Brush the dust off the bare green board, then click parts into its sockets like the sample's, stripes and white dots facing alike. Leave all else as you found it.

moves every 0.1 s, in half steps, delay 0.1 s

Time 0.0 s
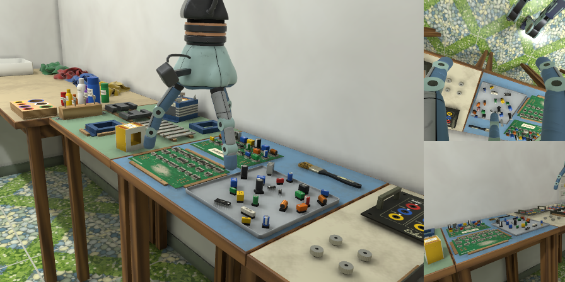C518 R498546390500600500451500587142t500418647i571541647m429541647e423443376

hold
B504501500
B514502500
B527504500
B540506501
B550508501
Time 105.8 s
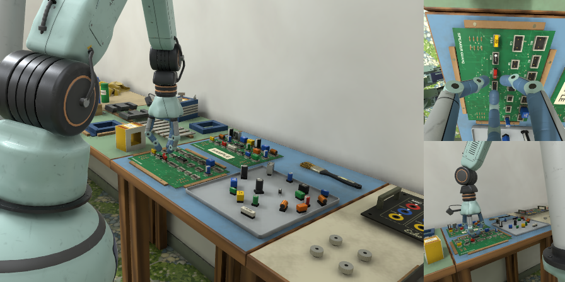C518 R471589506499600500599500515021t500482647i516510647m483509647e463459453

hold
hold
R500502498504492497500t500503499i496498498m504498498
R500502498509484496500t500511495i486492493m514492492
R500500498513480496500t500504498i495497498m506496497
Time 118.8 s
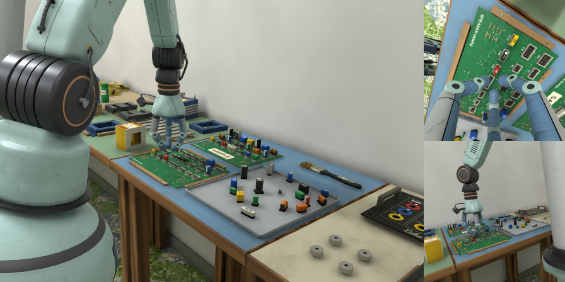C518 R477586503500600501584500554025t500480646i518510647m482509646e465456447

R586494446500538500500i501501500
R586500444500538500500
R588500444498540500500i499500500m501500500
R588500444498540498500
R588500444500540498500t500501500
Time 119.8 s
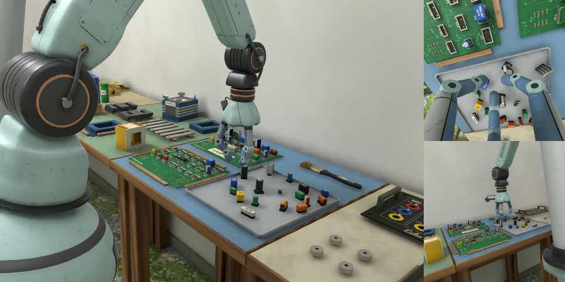C518 R525584473499600500598501482027t500479646i519511646m482510646e484458433

R586502444500538500500
R588500444498538498500
R586502444498538498500
R586502444500540498500
R586504446500538498500
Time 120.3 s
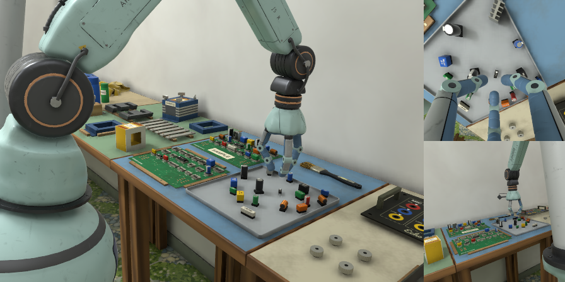C518 R549584458499600500585501448026t500479646i519511646m482510646e495464428

R577510452500534498500
R564518460500530498500
R544522472498520498500
R522524484498510498500
R507514495
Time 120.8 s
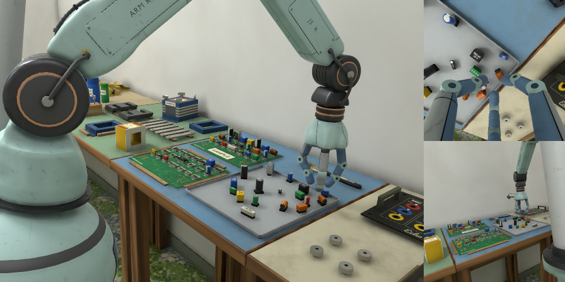C518 R566588447499600500569500427026t500479646i519511646m482510646e504471425

hold
hold
hold
hold
R498512502502500500500
R498524502
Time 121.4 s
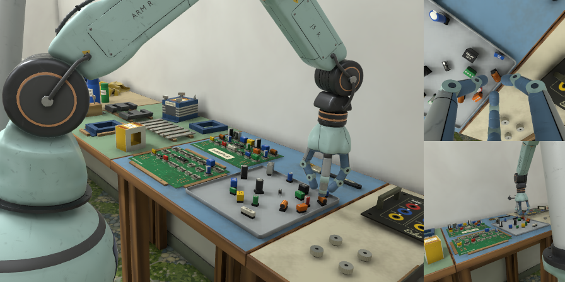C518 R567590447500600500568500427026t500479646i519511646m482510646e504472425

R498530500
R500526500
R500516500
hold
hold
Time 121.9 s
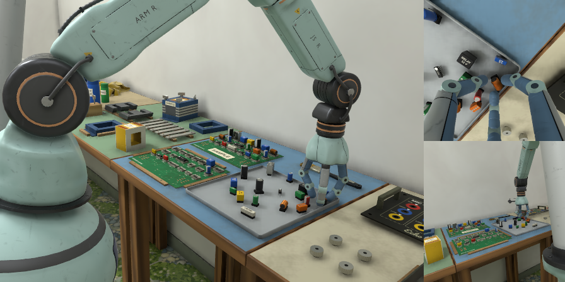C518 R566596447500600501568500427026t500479646i519511646m482510646e506475426

Rt500504500i496498500m504498500
hold
Ri496498500m504498500
Rt500504501i496497500m504498500
Ri496497500m504498500
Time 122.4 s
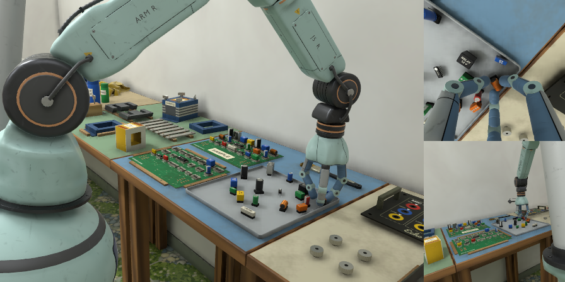C518 R566596447500600501568500427018t500483646i515509647m485508647e506475426

Rt500504500i500499500m501500500
Rt500502499i496498498m504498498
Rt500505497i492496496m508495496
Rt500508495i488493493m512493493
hold
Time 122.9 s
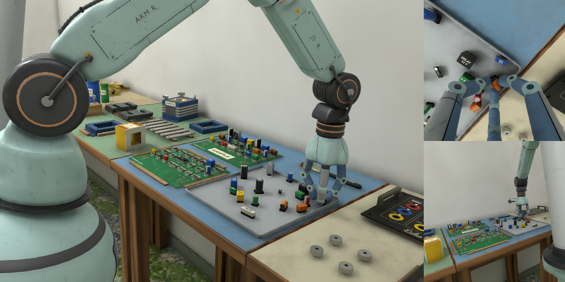C518 R566596447500600501568500427014t500485646i514508647m487507646e506475426

hold
Rt500507497m510495495
Ri489495494
Ri489494494m508499496
Rt500503499i492495496m504502499
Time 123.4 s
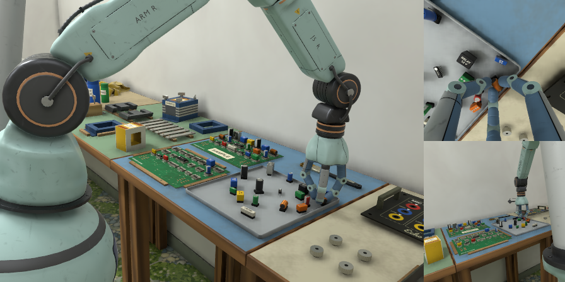C518 R566596447500600501568500427012t500487645i514509646m489504645e506475426

R500498502m505503499
R500496502i491493495
hold
hold
Ri491498496m506499497
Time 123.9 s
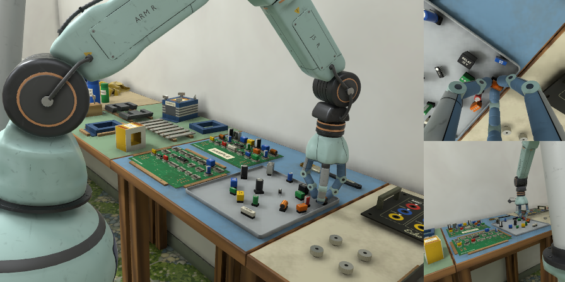C518 R566595447500600501568500427012t500487645i514506646m489507646e506474426

Rm506498497
hold
R500498498
R500494498
R500482500i491498496
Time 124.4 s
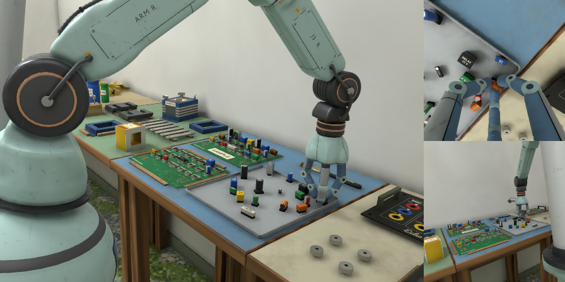C518 R566595447500600501568500427012t500487645i514506646m488507646e506474426

R498470502
R490456510i491499496
R477452520
R454460539
R435476554498502502500
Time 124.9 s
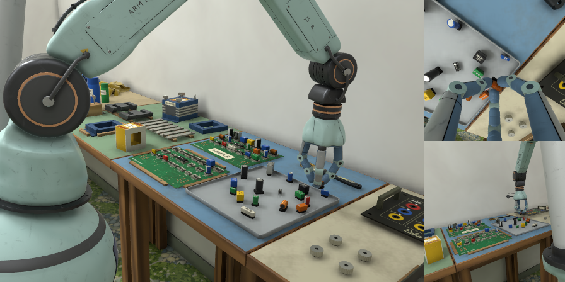C518 R561584452500600501568500427012t500487645i513507646m488507646e499467426

R422488565
R417496568
R419498567500502500500i490498496m507497497
R419500569498502500500
R417500570
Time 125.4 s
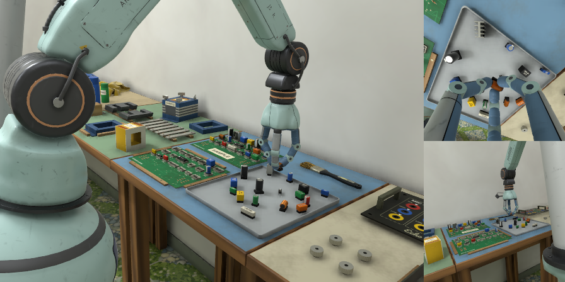C518 R538583470500600499567499426012t500487645i513507646m488507646e488461433

R417500570
R417498568500502500500m509497496
R417500568
R419500569498502502500t500503498i489498495
R419500567m510497496
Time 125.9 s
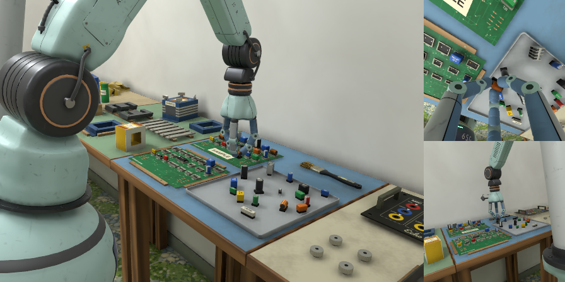C518 R515583488500600498566498425011t500487645i512507646m488507646e479459441

R417500568
R417500570500502500500t500504498i488497494m511497495
R417500570498502500500
R417500570
R419500567
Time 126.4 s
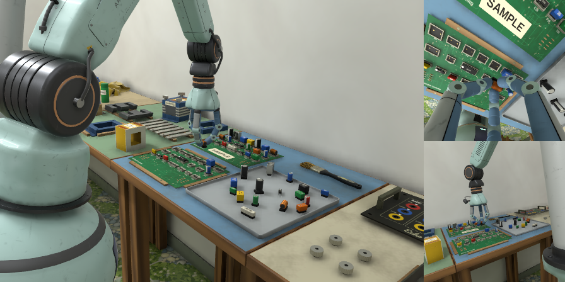C518 R492583507500600496565497424011t500488645i512507645m488507646e470461451

R419500567500502502500
R422506565
R427512560500502500500
R440528549t500503499m512497494
R456540536500500502500
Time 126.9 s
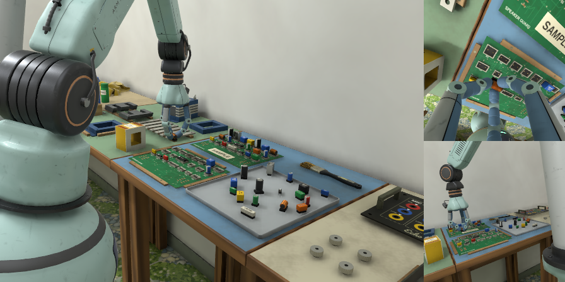C518 R472586523500600495564496423011t500488645i512507645m488507646e462467462

R475542521500500502500
R493534507i488498495
R500520500
hold
Ri488497494
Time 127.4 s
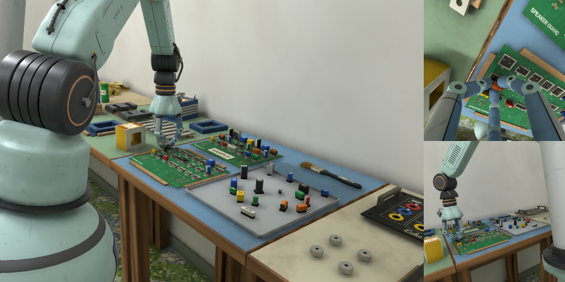C518 R468593526499600495564497423011t500488645i512507646m488507646e461471467

hold
R500500500
R500502500498496500500
R500504502496490503500
R500506502496488503500
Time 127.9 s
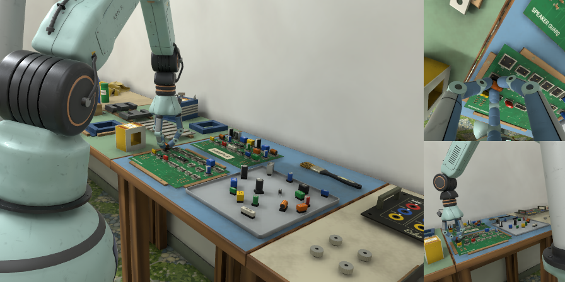C518 R468593526498600494567496426011t500488645i512507646m488507646e461472467

R500506502496490503500i488498494
R500506500498494500500t500502499
R500506500i488498495
R500506500
R500506500
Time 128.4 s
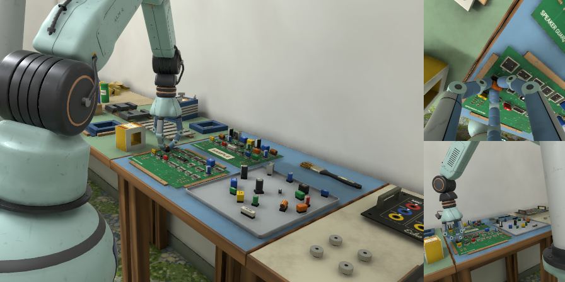C518 R468595526498600492570496429011t500488645i513507646m488507646e462474469

R500504500i487497494
Rm512497494
Ri487498494
Ri488498494
Rt500501499i491498496m509498496
Ri497499499m503499499
Rt500499500i501501500m499501500
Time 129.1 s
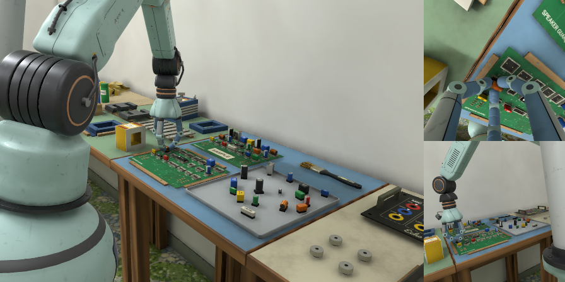C518 R468596526498600492570496429012t500487645i513507646m488507646e462474469

Rt500497500i503502500m497502500
Rt500495501i504503500m496503500
Rt500493501i505503500m495503500
hold
Rt500496501i502501501
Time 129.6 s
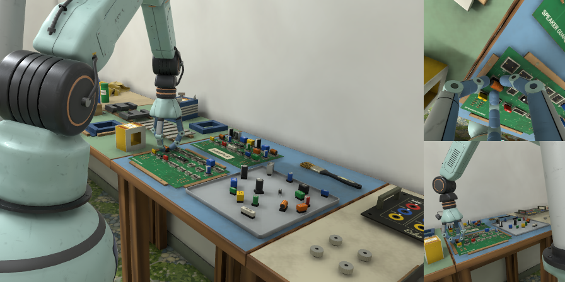C518 R468596526498600492570496429025t500480646i518510646m482510646e462474469

hold
hold
R500496500
R500488500
R500480500
R500478500
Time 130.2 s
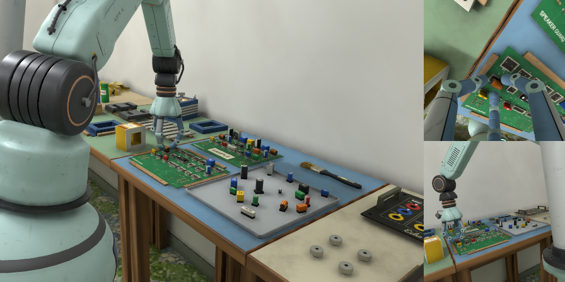C518 R468593526498600492570496429027t500479647i519511647m481511646e461473468

R500478500500498500500t500505500i495497500m504498500
R500484500502488500500
R502490498504476499500t500505500i495497500
R501496496508462501500t500505500i495497500m504498500
R503498495510454500500t500505500i495497500m504498500
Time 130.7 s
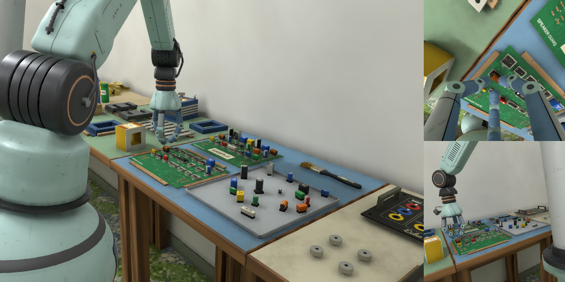C518 R468589526499600496581498442016t500485647i513508647m485509646e461469465

R504500497510458500500t500505500i495497499m504498500
R502502498506470501500t500505500i495497499m504498500
R502506498504484501500t500505500i495497500m504497500
R500510500t500505500m504497500
R500512500500498500500t500505500i496498500m504497500
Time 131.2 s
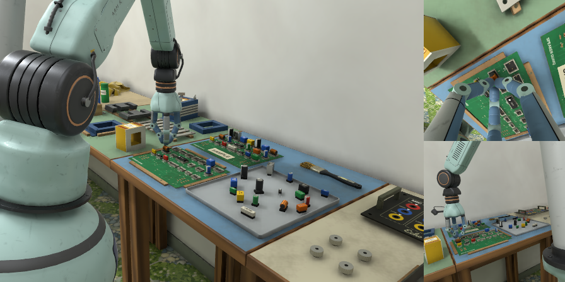C518 R469591526499600501593501463002t500492647i507504647m491505647e462468463

R500512500m504498500
R500516500t500502499i498498499
R500520500t500508496i490494494m508495495
R500526502
R500530502
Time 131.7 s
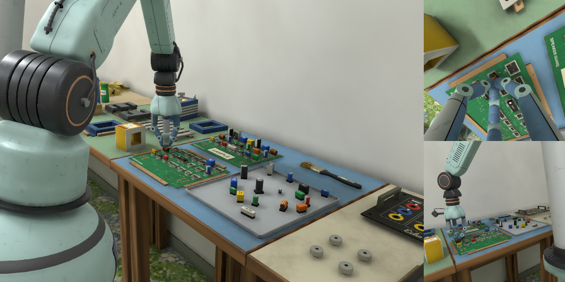C518 R469592526500600502593501464000t500493648i506504647m494504645e462469464

R500532500
R500534500
R502536502
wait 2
R502520500t500507497i493495496m505497498
R504502499498502500500t500501498i498498498m501499500
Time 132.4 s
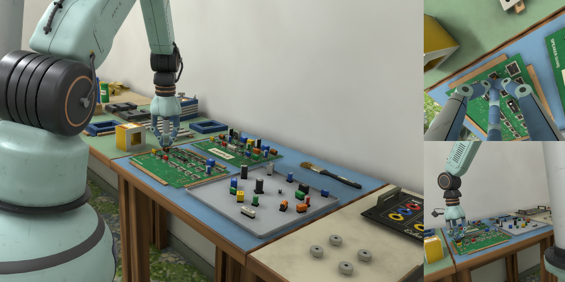C518 R469593526500600502593501464000t500493647i506504647m493504645e462469464

R513478492498504500500t500495499i504502499m496502501
R527454481500508500500t500495499i505503500m496503501
R550454463500512500500t500487500i512507500m489507501
R572472449498518500500t500489500
R585488442498520500500
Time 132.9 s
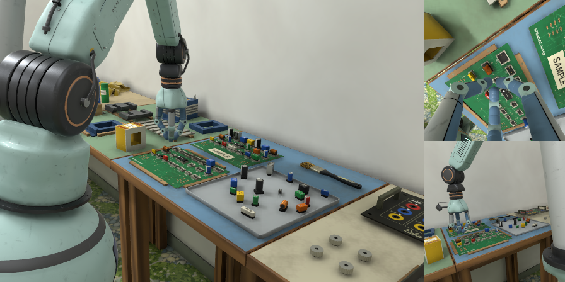C518 R477585520499600501590501457016t500483647i513508646m487508646e466463456

R588496436500522500500i504502500m496502500
R588500436500522498500
R590502433498522498500
R590500437498522500500
R592500435500524500500
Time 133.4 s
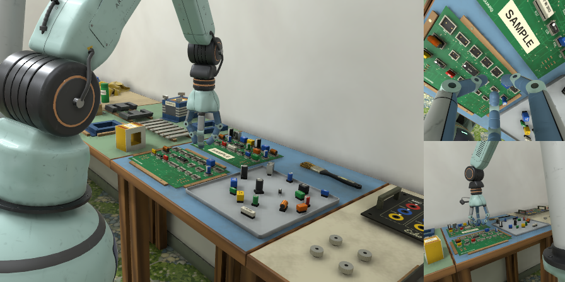C518 R502584503499600501579501439028t500478646i519511646m481511647e476460447

R588502436500522498500
R588502436498522498500
R590502435498522500500
R590502435500522500500
R592500433500522498500
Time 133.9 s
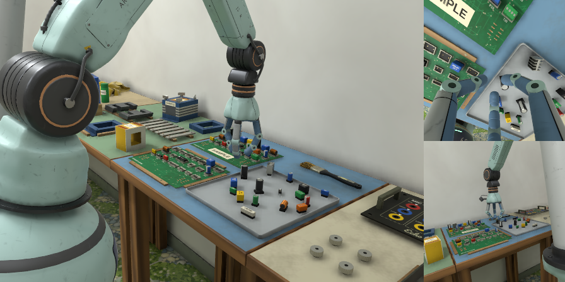C518 R527584485499600501564502424028t500478646i519511646m481511647e486462439

R590500435498522498500
R590502437498522498500
R590502437500522498500
R588502436500522498500
R586504436500522500500
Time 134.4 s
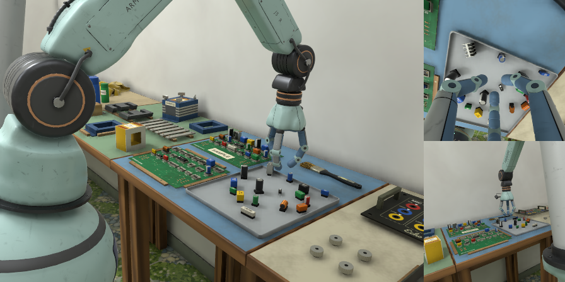C518 R552584468499600501547501412028t500478646i519511646m481511647e497467432

R579512443498520500500
R567520452498516498500
R543526470500510498500
R523528484500506498500
R507518495
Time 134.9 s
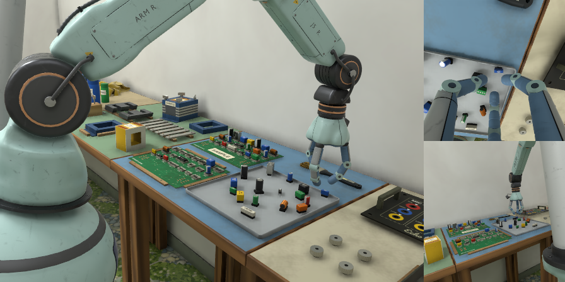C518 R570589455499600501533501406028t500478646i519511646m481511647e506476429

hold
hold
hold
R500510500
R500520500502500500500
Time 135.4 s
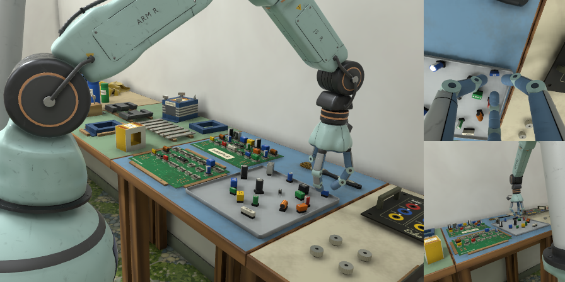C518 R570591455500600500533500406028t500478646i519511646m481511647e507476429

R498522498
R498520498
R498512498
hold
hold
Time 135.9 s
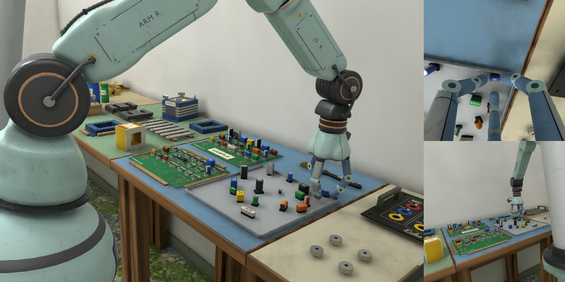C518 R570595455500600501533501406028t500478646i519511646m481511647e508478429

Rt500505500i496498500m504497500
hold
R500502500t500505500i496498500m504497500
Rt500500501i500499500m505498500
Rt500499500i501500500m505498500
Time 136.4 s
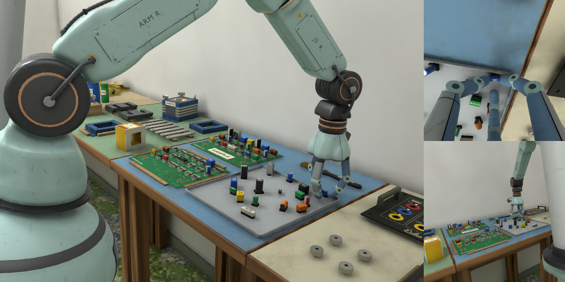C518 R570596455500600501533501406020t500482647i516510647m485508647e508478429

Rm505498500
Rm505497500
Rm505497500
Rm505497500
Rm505497500
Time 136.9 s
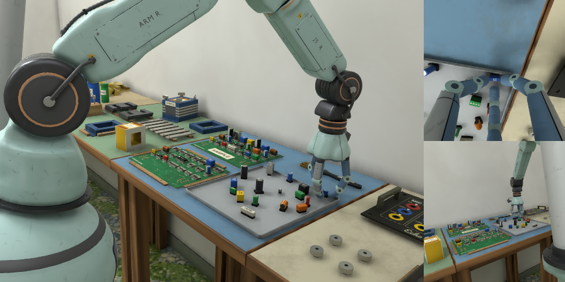C518 R570596455500600501533501406016t500481647i517510647m492505647e508478429

Rt500503499i496498499m503498498
Rt500507497i492495496m506496495
Rt500508497i490494496m507496495
Ri492494496
Ri495493497
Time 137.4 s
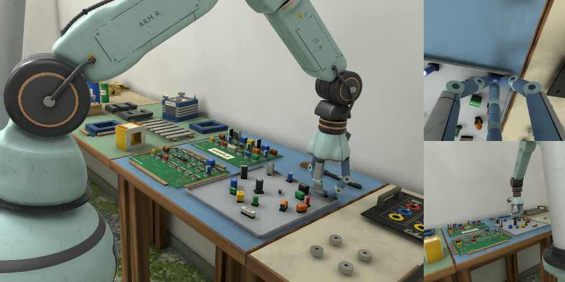C518 R570596455500600501533501406003t500486645i511509645m500500642e508478429

Rt500503499i497496498m500500501
Rt500503499i496497498m501500500
Rt500501502i500500502m496502504
Rt500502501i500499502
Rt500503501i499499502m497502503
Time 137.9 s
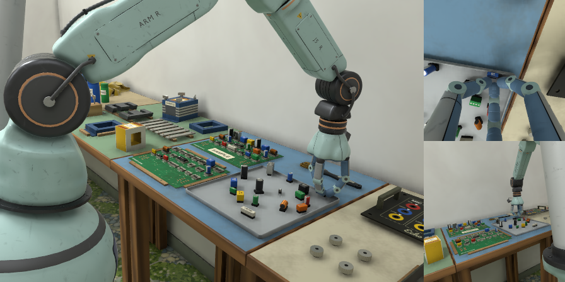C518 R570596455500600501533501406003t500487647i512507646m498501645e508478429

Rt500505500i496497500
Rt500505500i495497500
Rt500506499i495497499
Rt500507499i494497499
Rt500504498i495497497m503498498
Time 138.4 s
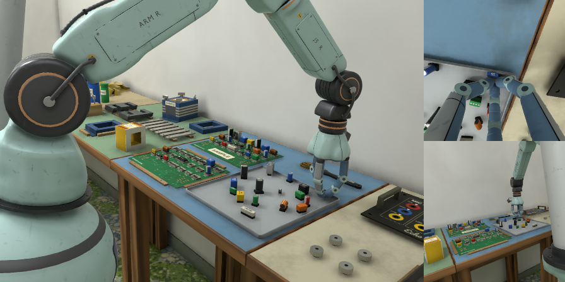C518 R570596455500600501533501406000t500491648i509505648m496503647e508478429

R497498496t500505497i493496496m505496497
R493494495t500505497
R495488497
R498484498i494497497
R500486500t500500498i498500498m499499498
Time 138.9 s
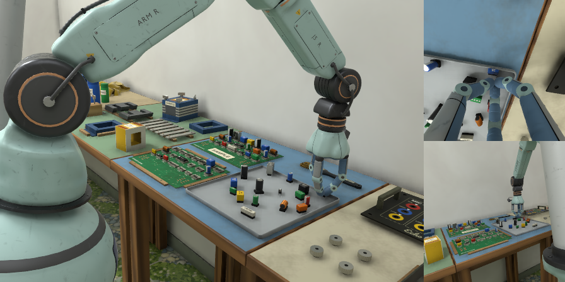C518 R569593454500600501533501406000t500492647i508504647m496503647e506476428

R504490501500502500500t500491499i506504499m490504499
R509494503500506500500t500487500i511507500m485508500
R514496501500510500500t500488500
R519500503500514500500t500494500i507504500
R521502504500516500500
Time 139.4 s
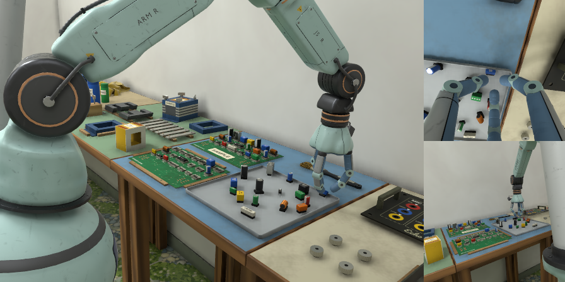C518 R572592454500600501526501403026t500478646i518510647m482510647e507477428

R519502507498514500500
R517502505500514500500
R513502504500510500500
R511502502500506500500
R507500503500504500500
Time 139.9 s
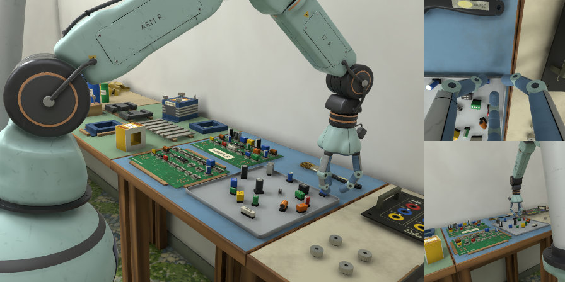C518 R576592456500600501515501401028t500478646i519511646m481511647e510481429

hold
hold
R498502500
R498508498500500498500
R498514498
R498516498
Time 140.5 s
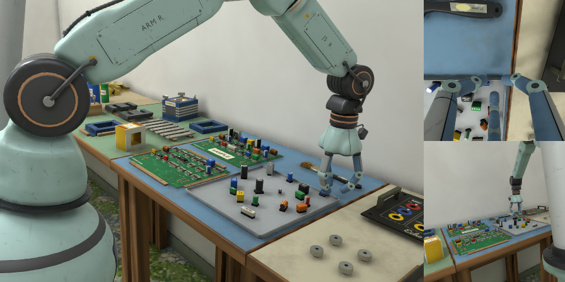C518 R576593455501600501514501401028t500478646i519511646m481511647e510481429

R498514498
R498512498
R498508498
R498504498
R498500498
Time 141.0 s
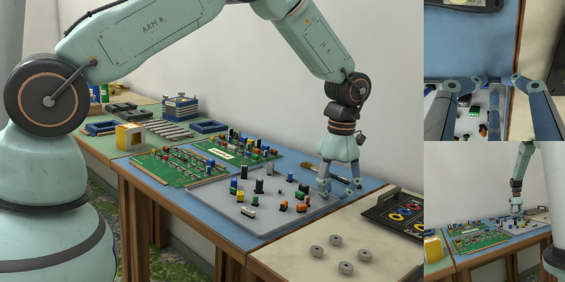C518 R575596455501600501514501401028t500478646i519511646m481511647e510482430

R498498498
R497496496
R497496496
R498496498
R496498499
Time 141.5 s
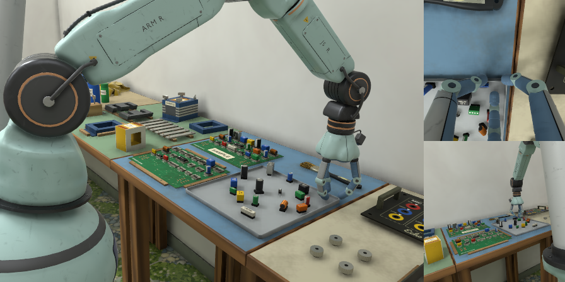C518 R575596454501600501514501401028t500478646i520511646m481511647e510481429

R495498497i499501501
R497496496i498501500
R498496498
R496498499
R495500497i498500500
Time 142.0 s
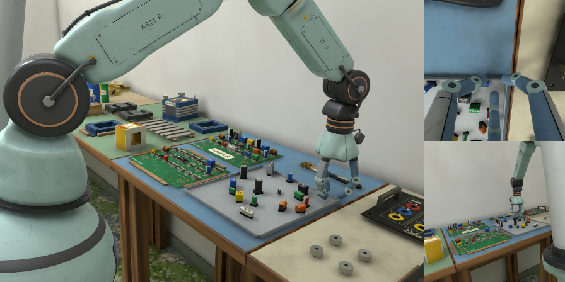C518 R574595454501600501514501401029t500478646i520511647m481511647e509480429

R497500496i497500500
R497500496
R498500498
Ri498500499
hold
